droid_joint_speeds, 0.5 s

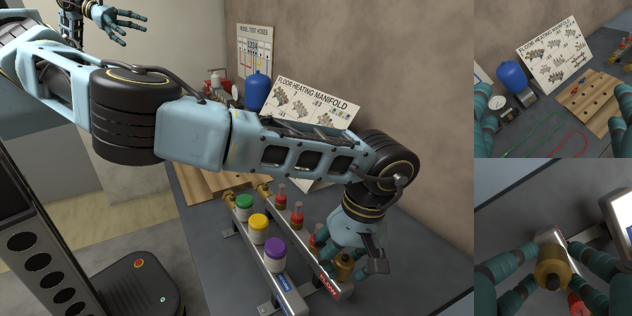R joints 26 83 -41 51 94 -75 -168, 333 -702 113, -1 0 -100, -66 75 0, 27, tips 19 -21 131, 19 21 131, -19 22 131, -19 -22 131. L joints 25 40 14 143 -93 89 -102, 398 154 449, 54 -72 -44, -84 -49 -24, 112, tips 19 66 131, 19 -66 131, -19 -66 131, -19 66 131. Torso joints 765. Base. Camera 24 -773 514, 56 63 -54, 73 -68 -4

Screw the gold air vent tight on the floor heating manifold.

[-0.01, 0.00, 0.01, -0.01, 0.02, 0.00, 0.13, 0.91, 0.000, 0.019, 0.000, 0.000, -0.015, 0.000, 0.000, -0.020, 0.000, 0.000, 0.018, 0.000, 0.00, 0.00, 0.00, 0.00, 0.00, 0.00, 0.00, 0.00, 0.000, 0.000, 0.000, 0.000, 0.000, 0.000, 0.000, 0.000, 0.000, 0.000, 0.000, 0.000, 0.000, 0.000, 0.000, 0.000]
